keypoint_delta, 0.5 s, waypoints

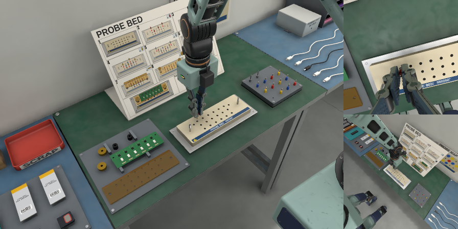R 46 614 599, 0 100 0, 83 0 56, 6. Base. Camera 690, -4 72 69, 100 5 0

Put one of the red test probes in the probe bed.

R501511497504501504494501497 B500500500
